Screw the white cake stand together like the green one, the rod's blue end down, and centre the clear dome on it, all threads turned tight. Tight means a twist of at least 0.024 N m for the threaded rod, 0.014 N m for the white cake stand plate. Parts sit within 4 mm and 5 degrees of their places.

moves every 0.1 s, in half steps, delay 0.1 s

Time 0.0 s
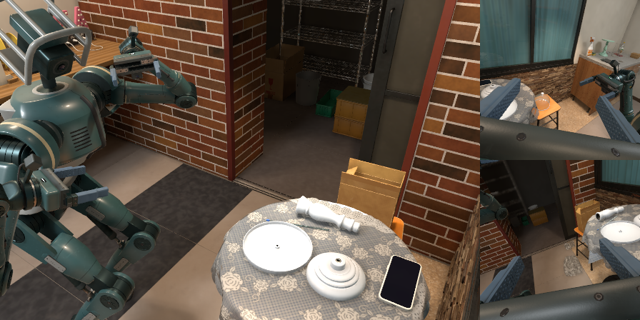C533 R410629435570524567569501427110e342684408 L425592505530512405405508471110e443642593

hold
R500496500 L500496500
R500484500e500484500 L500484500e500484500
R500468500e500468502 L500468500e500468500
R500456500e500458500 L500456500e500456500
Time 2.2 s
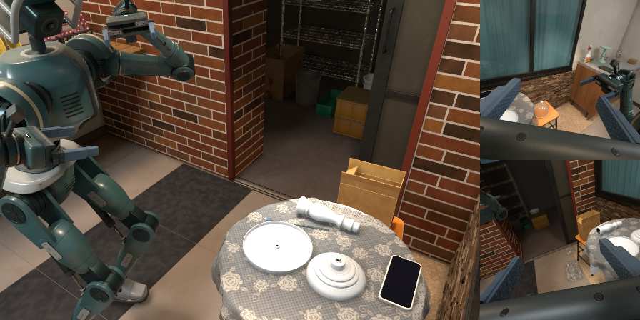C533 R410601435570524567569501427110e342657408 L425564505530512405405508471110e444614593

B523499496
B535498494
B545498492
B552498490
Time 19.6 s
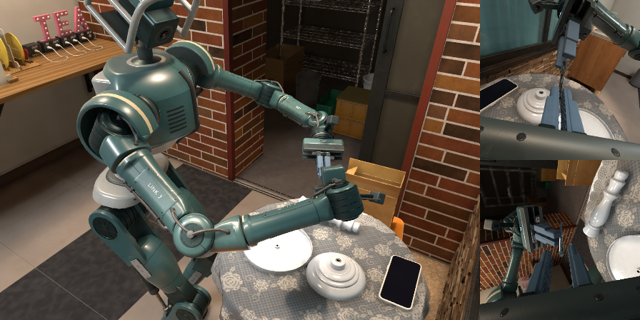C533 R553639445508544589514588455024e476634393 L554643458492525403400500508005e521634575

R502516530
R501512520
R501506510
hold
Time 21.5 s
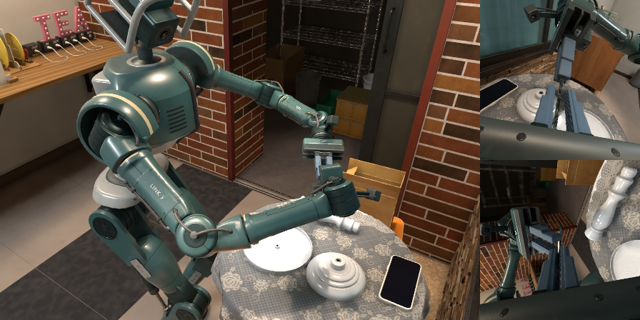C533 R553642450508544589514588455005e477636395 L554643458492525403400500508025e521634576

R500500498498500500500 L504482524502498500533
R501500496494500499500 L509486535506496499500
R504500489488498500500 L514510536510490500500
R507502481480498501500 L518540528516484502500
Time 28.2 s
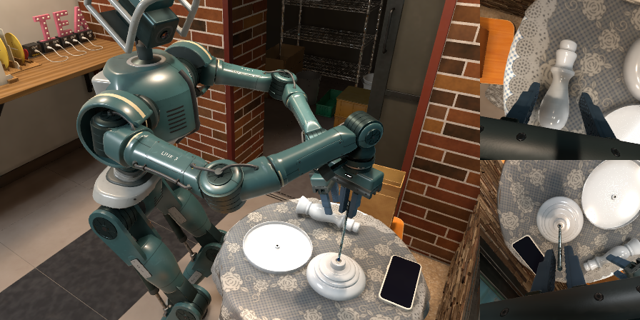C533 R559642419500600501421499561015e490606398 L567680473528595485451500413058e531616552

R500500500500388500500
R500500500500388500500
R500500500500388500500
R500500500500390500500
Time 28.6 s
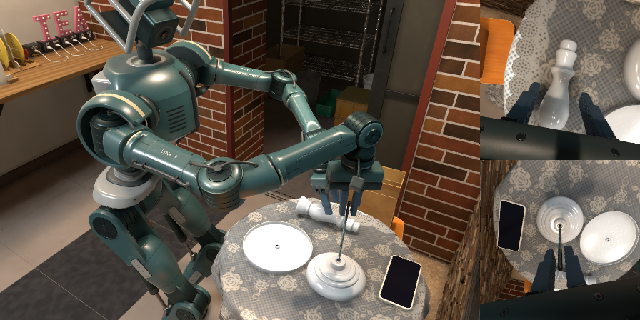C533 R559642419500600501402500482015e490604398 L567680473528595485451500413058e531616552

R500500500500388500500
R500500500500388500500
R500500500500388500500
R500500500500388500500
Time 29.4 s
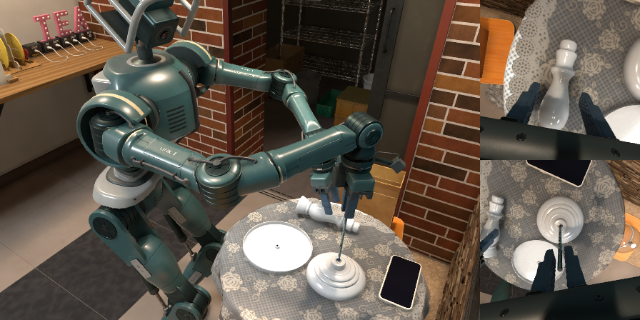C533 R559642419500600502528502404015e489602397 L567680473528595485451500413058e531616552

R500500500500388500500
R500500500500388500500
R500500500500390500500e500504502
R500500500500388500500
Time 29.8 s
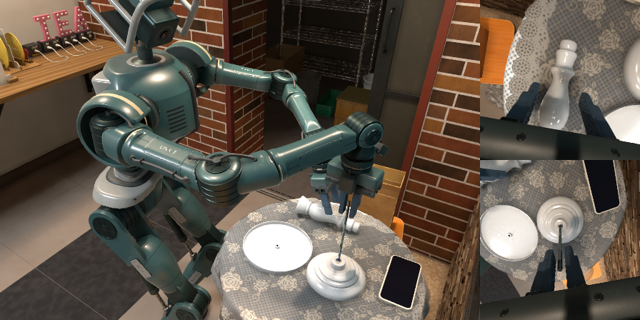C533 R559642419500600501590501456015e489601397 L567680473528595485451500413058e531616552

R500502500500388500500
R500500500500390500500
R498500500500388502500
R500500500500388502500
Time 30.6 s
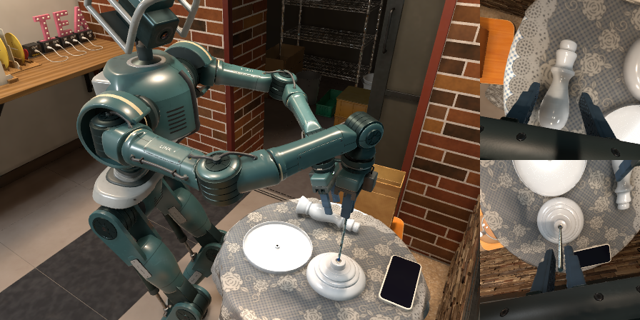C533 R559642419500600501534499594015e489600397 L567680473528595485451500413058e531616552

R500500500500396500500
R500500500500436500500
R500500500500476500500
hold
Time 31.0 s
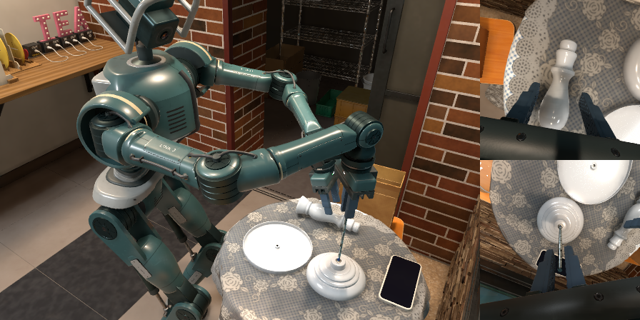C533 R559642419500600501485499599015e489600397 L567680473528595485451500413058e531616552

hold
R502500500
R504500499500500500485
hold
hold
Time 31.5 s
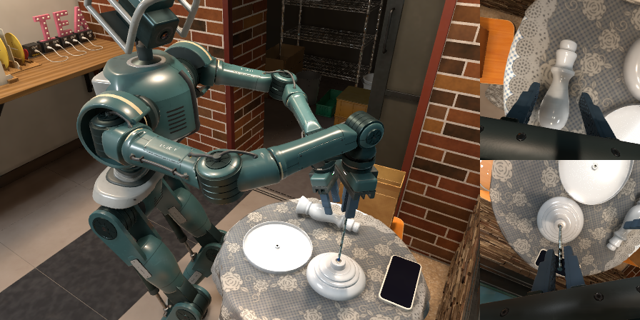C533 R560642419500600501484499599006e489599397 L567680473528595485451500413058e531616552

hold
R500500500500508500500
R500502500500548500500
R500502500500588500500
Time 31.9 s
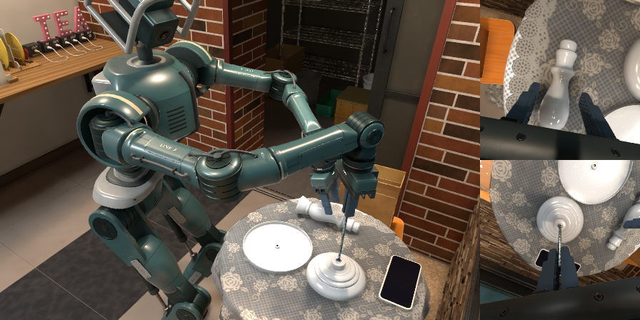C533 R560642419500600501491499600005e489600397 L567680473528595485451500413058e531616552

R500502500498606500500
R500502500500610500500
R500502500500612500500
R500502498500612500500
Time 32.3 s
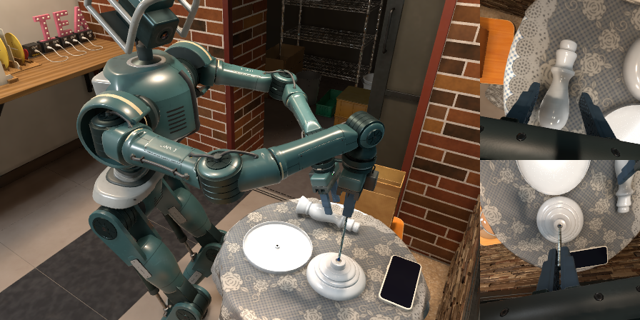C533 R560642419500600501565499576005e489600397 L567680473528595485451500413058e531616552

R500502500500612500500
R500502500500612500500
R502502500500612500500
R502500500500610500500
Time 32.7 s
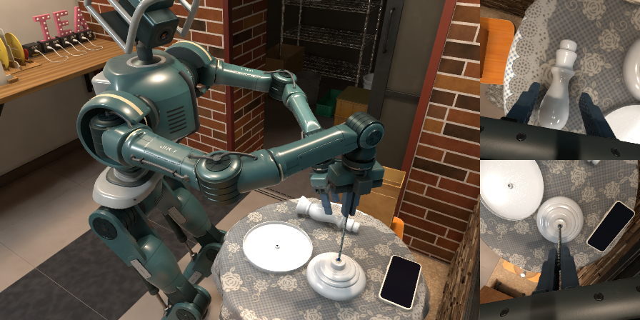C533 R560642419500600502600500503005e489601397 L567680473528595485451500413058e531616552

R502500500500612500500
R500502502500612500500
R500502500500612500500e500512502
R500502500500612500500
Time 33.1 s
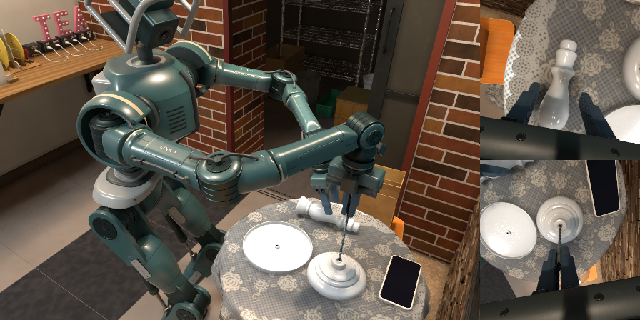C533 R560642419500600502569501427005e489602397 L567680473528595485451500413058e531616552

R502502500500610500500
R500500500498610500500
R500500500500612500500
R500500500500612500500
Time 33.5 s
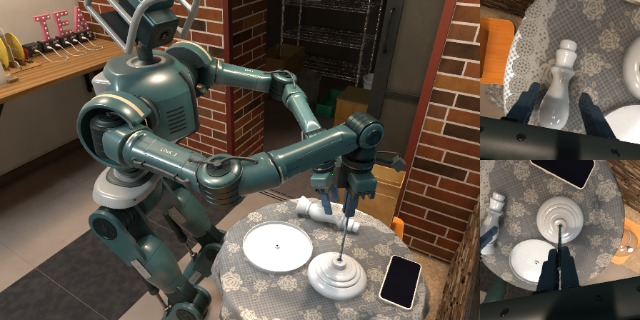C533 R560642419500600501493501400005e490603397 L567680473528595485451500413058e531616552

R500500498500612500500
R500500500500612500500
R500500500500612500500
R500500500500612500500
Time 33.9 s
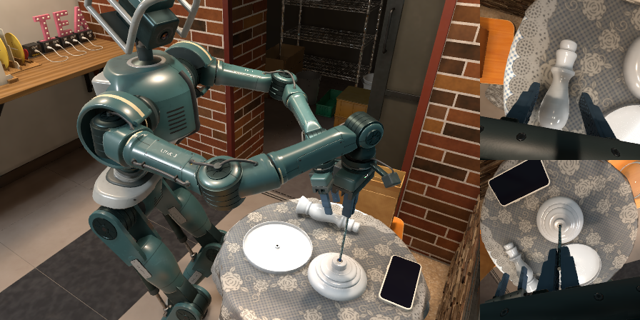C533 R560642419501600501421501439005e490604398 L567680473528595485451500413058e531616552

R500500500500610500500
R500500500500612500500
R500500500500612500500
R500500500500610500500
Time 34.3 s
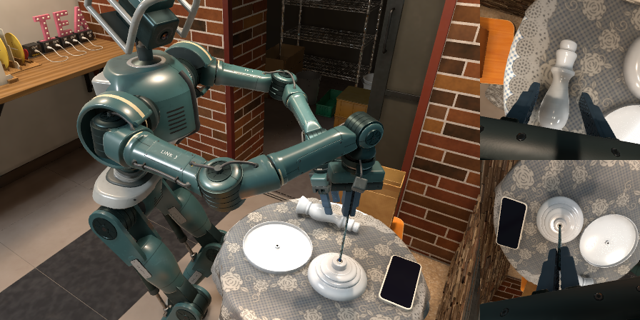C533 R560642419501600501402500518005e490605398 L567680473528595485451500413058e531616552

R500500500500612502500
R500500500500596502510e505510509
R500500500498518500500
R500500500500436500500
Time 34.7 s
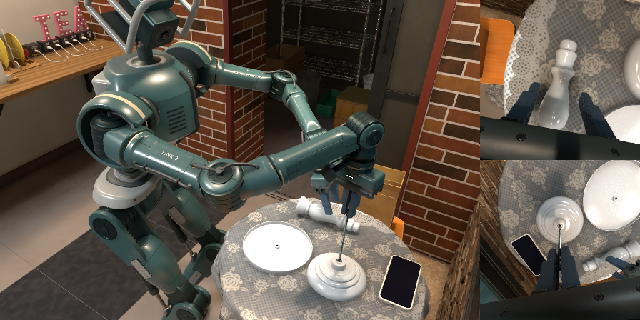C533 R560642419499600501437499578015e490607399 L567680473528595485451500413058e531616552

R500500500500396500500
R500500498500390500500
R500498500500388500500
R500500500500388500500
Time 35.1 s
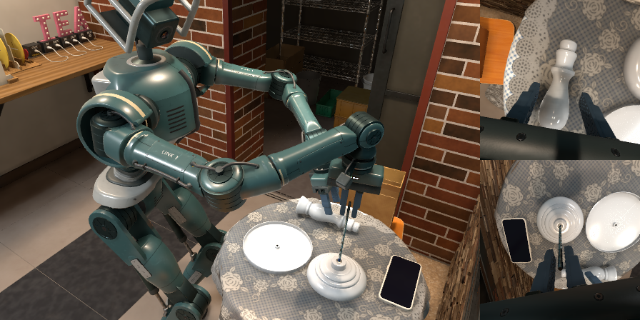C533 R560642418500600501401500514015e490605398 L567680473528595485451500413058e531616552

R500500500500388500500
R500500500500390500500
R500500500500388500500
R500500500500388500500
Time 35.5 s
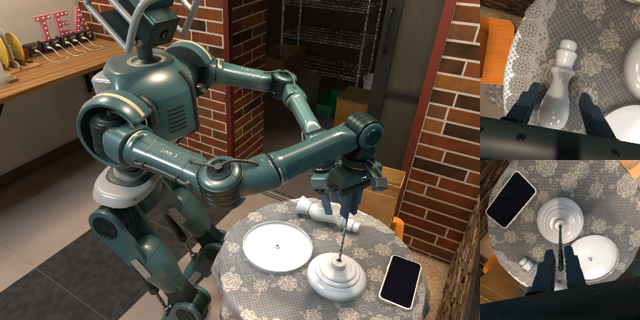C533 R560642418500600501423501436015e490604398 L567680473528595485451500413058e531616552

R500500500502388500500
R500500500502388500500
R500500500500388500500
R500500500500390500500
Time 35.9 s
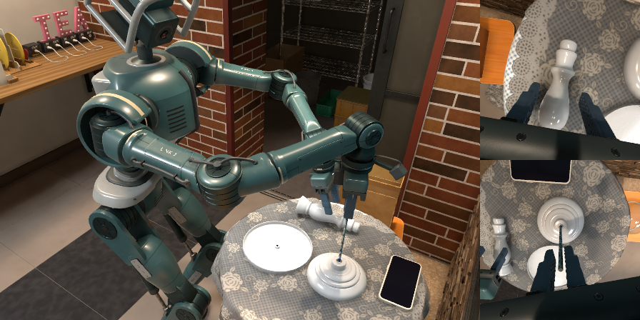C533 R560642419501600502497502400015e489602397 L567680473528595485451500413058e531616552

R500500500500388500500
R500500500500388500500
R500500500500388500500
R500500500500390500500
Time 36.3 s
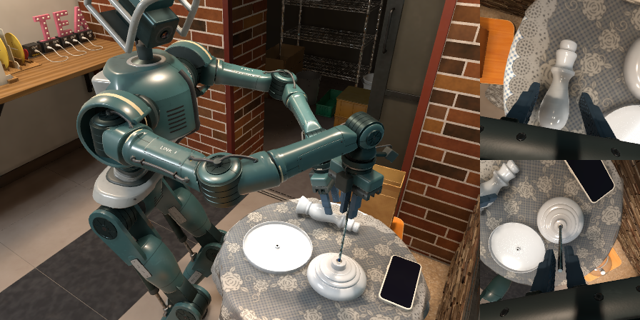C533 R560642419500600502572501431015e489601397 L567680473528595485451500413058e531616552

R500500500500388500500
R500500500500390500500
R500500500500388500500
R500500500500388500500
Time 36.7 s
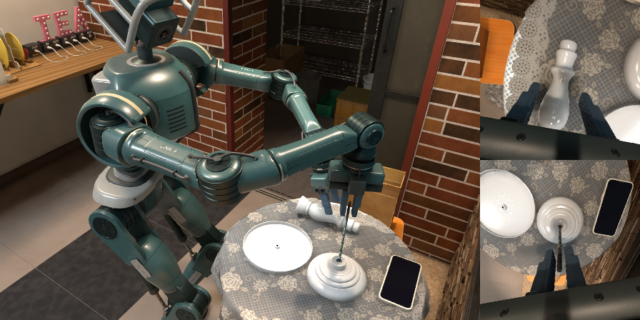C533 R560642419500600501600500507015e489600397 L567680473528595485451500413058e531616552

R500500500500388502500
R500500498500390502500
R500500500500390500500
R500500500500388500500
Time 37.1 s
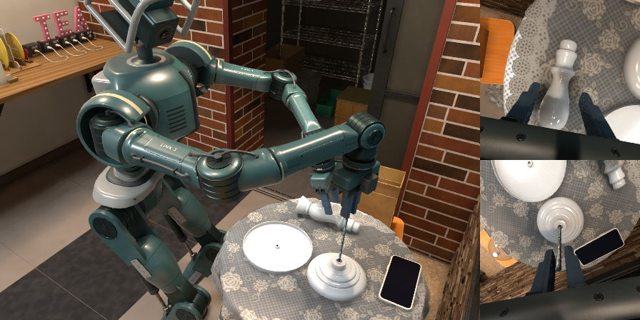C533 R560642418499600501562500579015e489599397 L567680473528595485451500413058e531616552

R500500500500388500500
R500500500502396500500
R500500500500434500500
R500500500500476500500
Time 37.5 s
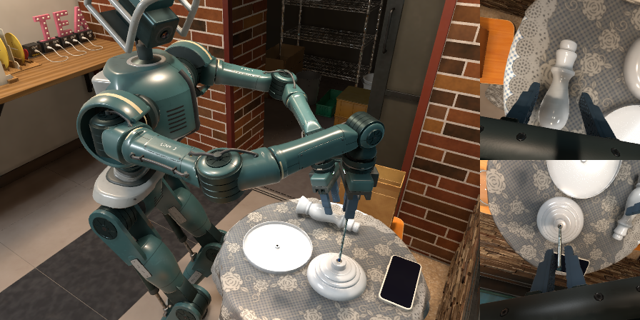C533 R560642418500600501489499599015e489599397 L567680473528595485451500413058e531616552

hold
hold
R500500500500500500485
hold
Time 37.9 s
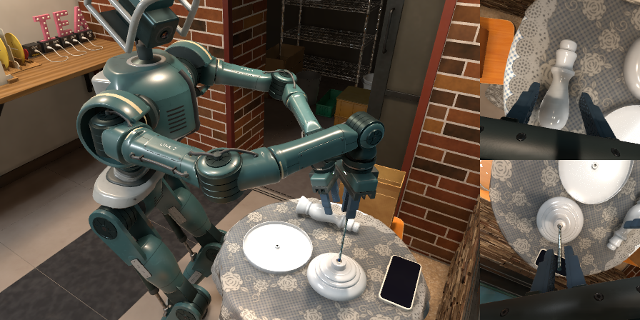C533 R560642419500600501485499599010e489599397 L567680473528595485451500413058e531616552

hold
hold
R500500500500508500500
R500502500500548500500
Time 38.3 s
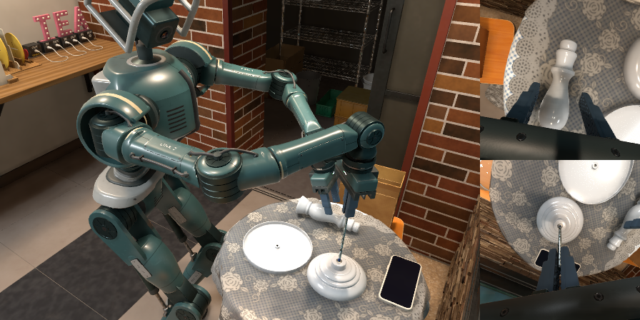C533 R560642419500600501487499599005e489599397 L567680473528595485451500413058e531616552

R500502500500588500500
R500502500500608500500e502512502
R500502500500612500500
R500502500500612500500
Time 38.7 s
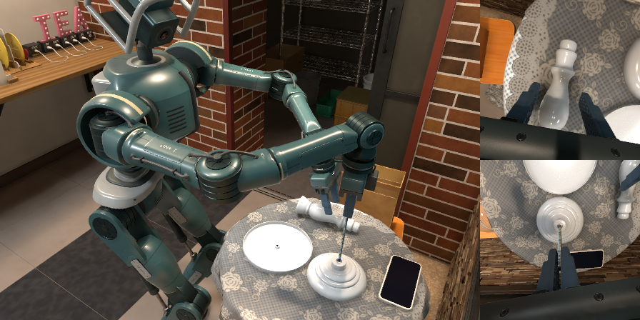C533 R560642419500600501557499582005e489601397 L567680473528595485451500413058e531616552

R500502500500610500500
R500502500500612500500
R500502500500612500500
R500502500500610500500
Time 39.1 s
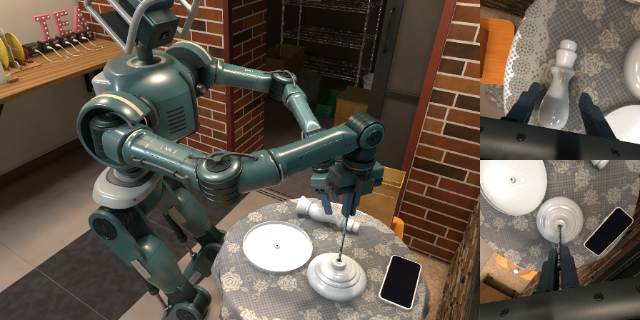C533 R560642418500600501599500513005e489601397 L567680473528595485451500413058e531616552

R500502500500610500500
R500502502500610500500
R500502502500612500500
R500502502500612500500
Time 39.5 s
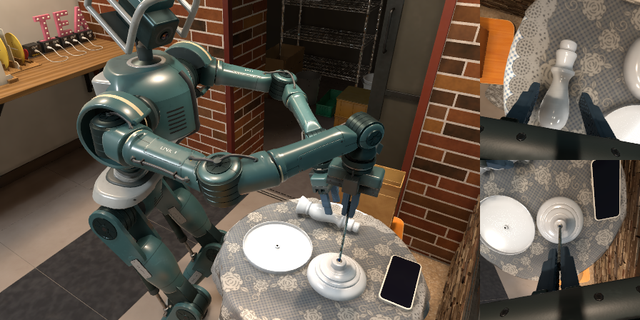C533 R560642419500600501576501435005e489602397 L567680473528595485451500413058e531616552

R500502500500612500500
R500502500500610500500
R500502500500612500500
R502500500500612500500
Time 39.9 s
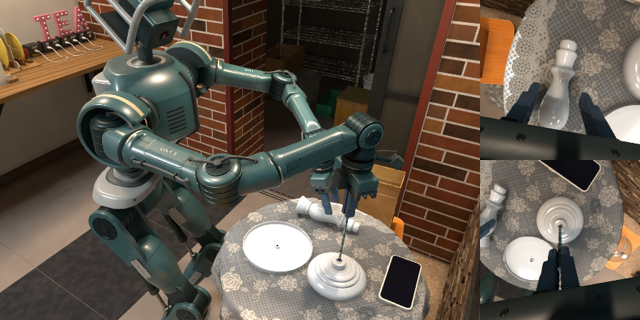C533 R560642419500600501503501400005e489603397 L567680473528595485451500413058e531616552

R502500500500610500500
R500502500500612500500
R500500500500612500500
R500500498500612500500e505512505
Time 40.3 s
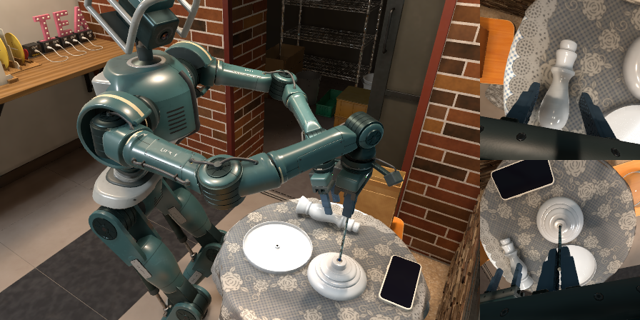C533 R560642419500600501428501431005e490603397 L567680473528595485451500413058e531616552

R500500500500612500500
R500500500500612500500
R500500500500612500500
R500500500500612500500
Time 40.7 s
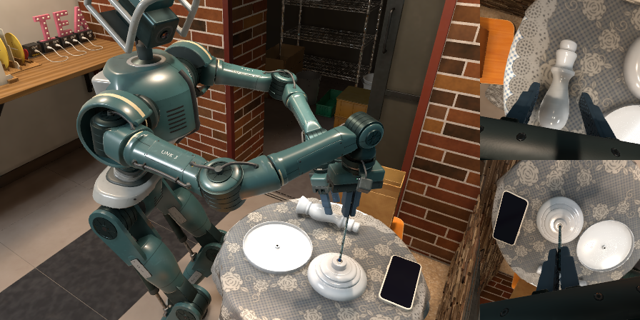C533 R560642418500600501400500507005e490606398 L567680473528595485451500413058e531616552

R500500500500612500500
R500500500500610500500
R500500500500596500510
R500500500500520500500
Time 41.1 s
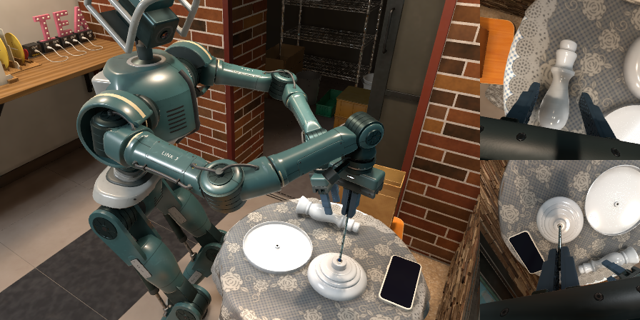C533 R560642419500600501435499576005e490607399 L567680473528595485451500413058e531616552

R500500500500436500500
R500500500500396500500
R500500500500388500500
R500500500500388500500
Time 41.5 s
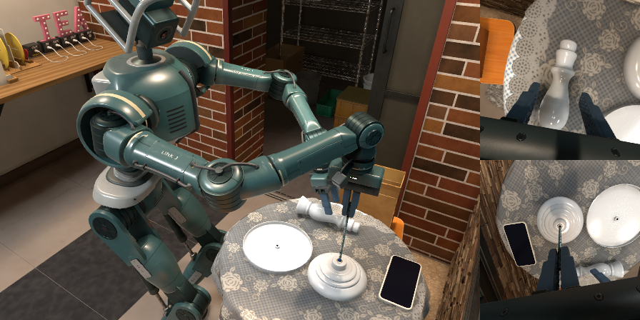C533 R560642419500600501403500524011e490606398 L567680473528595485451500413058e531616552

R500500500500388500500
R500500500500388500500
R500500500500390500500
R500500500500388500500
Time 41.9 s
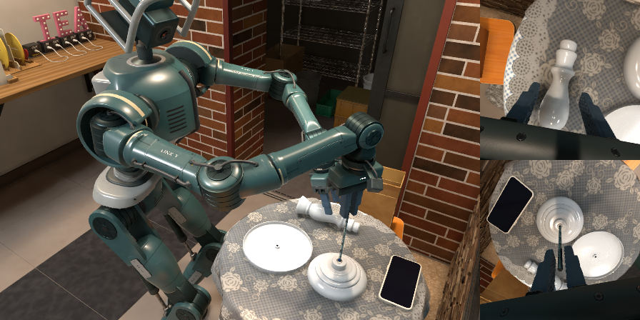C533 R560642419500600501417501444015e490604398 L567680473528595485451500413058e531616552

R500500500500388500500
R500500500500390500500
R500500500500388500500
R500500500500388500500
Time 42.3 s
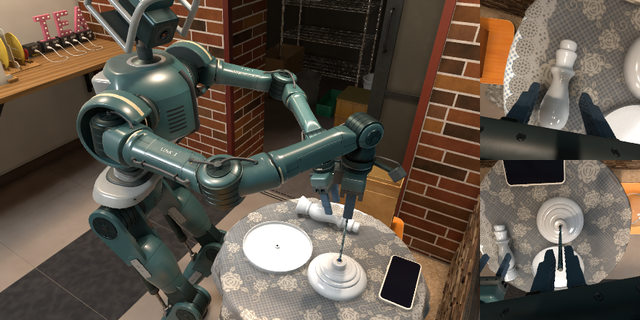C533 R560642419500600501486501401015e489603397 L567680473528595485451500413058e531616552

R500500500500388500500
R500500498500390500500
R500500500500390502500
R500500500500388502500
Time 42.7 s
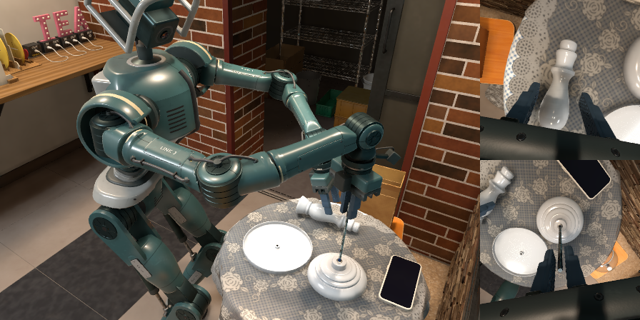C533 R560642418500600501564501423015e489602397 L567680473528595485451500413058e531616552

R500500500502388500500
R500500500502388500500
R500500500500388500500
R500500500500388500500
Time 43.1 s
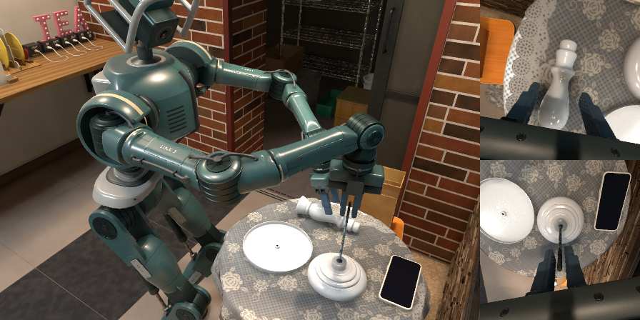C533 R560642419500600502600500497015e489601397 L567680473528595485451500413058e531616552

R500500500500390500500
R500500500500388500500
R500500500500388500500
R500500500500388500500
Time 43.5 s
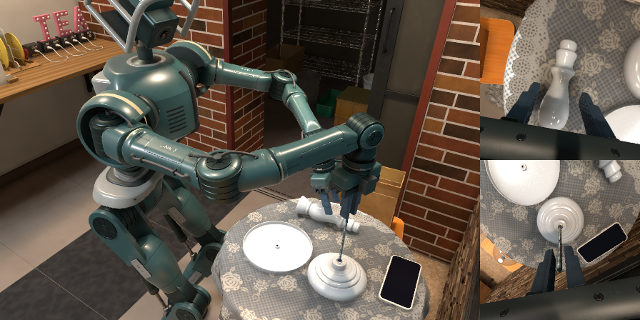C533 R560642419500600501569499572015e489600397 L567680473528595485451500413058e531616552

R500500500500388502500
R500500500500388502500
R500500500500398500500
R500500500500436500500
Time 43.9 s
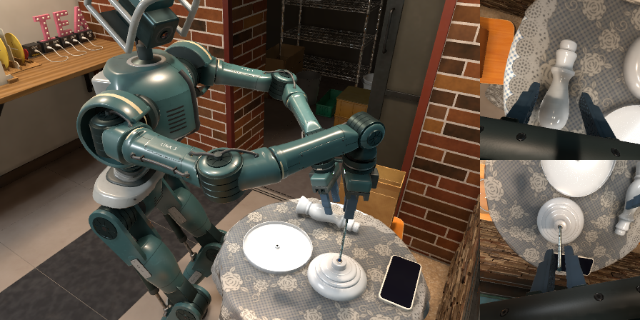C533 R560642419500600501495499600015e489599397 L567680473528595485451500413058e531616552

R500500500500476500500
R500500500
hold
R500500500500502500485
